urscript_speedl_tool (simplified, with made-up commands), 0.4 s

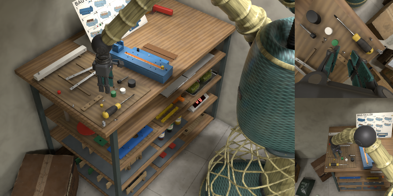R -181 1170 1268, 0 100 0, -24 0 -97, 34. Base. Camera 1276, 0 70 71, 100 0 0

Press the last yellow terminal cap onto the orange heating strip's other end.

speedl(in_tool([-0.071, 0.087, 0.076, 0.01, 0.02, 0.44]), a=5)
rq_move(176)
set_base([0.000, 0.000, 0.000])
